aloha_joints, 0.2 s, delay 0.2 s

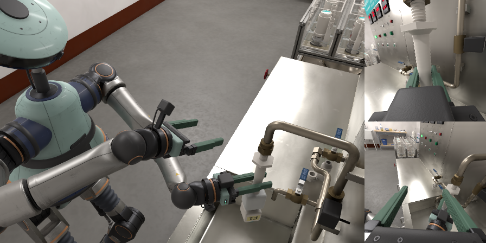R joints 117 31 -95 85 -46 34 -22, 537 49 609, 35 87 -36, 93 -38 0, 80. L joints 67 -14 -49 45 -49 -87 79, 695 113 449, 74 67 0, 67 -74 0, 25. Torso joints 301. Camera 766 -509 1150, -36 68 -65, 88 47 1
[1.162, -0.236, -0.859, 0.783, -0.854, -1.510, 1.371, 0.31, 2.048, 0.542, -1.656, 1.488, -0.806, 0.598, -0.387, 1.00, 0.301]

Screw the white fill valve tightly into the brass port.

[1.168, -0.245, -0.859, 0.765, -0.855, -1.517, 1.379, 0.81, 2.048, 0.542, -1.655, 1.487, -0.806, 0.598, -0.387, 1.00, 0.301]
